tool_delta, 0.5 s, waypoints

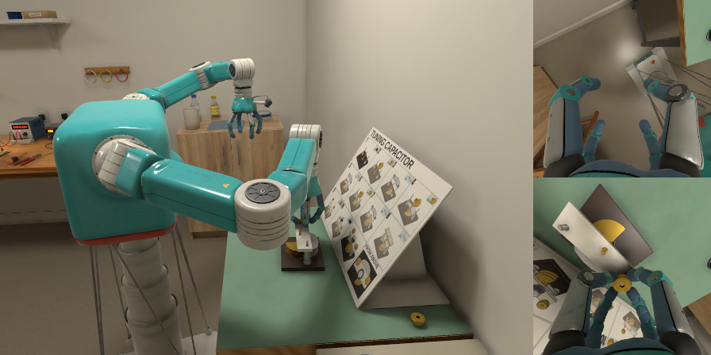R 83 449 787, 0 100 -1, -2 1 100, 23, tips 0 -18 123, 18 0 123, 0 18 123, -18 0 123. L -84 327 1196, 0 100 0, 46 0 -89, 80, tips 0 46 123, 47 0 124, 0 -47 124, -47 0 124. Base. Camera 1376, -1 39 92, 100 3 0

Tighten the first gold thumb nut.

R500500498500500402512t500494500i506500500m500505500r494500500 L500500501500500500501t500500500i501500500m500499500r499500500 B499500500
